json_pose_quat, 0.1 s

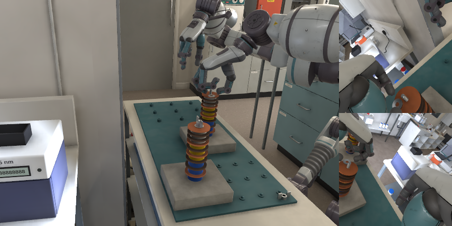R 591 -435 262, 0 0 -100, 99 13 0, 43, tips 21 14 153, 22 101 155, 8 54 92. L 680 -235 206, 3 -2 -100, -79 61 -3, 14, tips 24 -34 133, 26 -83 135, 9 -54 93. Camera 1363 349 506, -60 -70 -39, -77 64 3
{"right": {"position": [0.591, -0.435, 0.262], "rotation": [0.002, 0.661, 0.750, 0.001], "gripper": 0.043, "thumb": [0.021, 0.014, 0.153], "index": [0.022, 0.101, 0.155], "middle": [0.008, 0.054, 0.092]}, "left": {"position": [0.680, -0.235, 0.206], "rotation": [0.009, -0.443, 0.896, -0.013], "gripper": 0.014, "thumb": [0.024, -0.034, 0.133], "index": [0.026, -0.083, 0.135], "middle": [0.009, -0.054, 0.093]}}

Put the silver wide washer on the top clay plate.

{"right": {"position": [0.592, -0.435, 0.262]}, "left": {"position": [0.681, -0.236, 0.197], "thumb": [0.024, -0.033, 0.134], "index": [0.026, -0.082, 0.135]}}
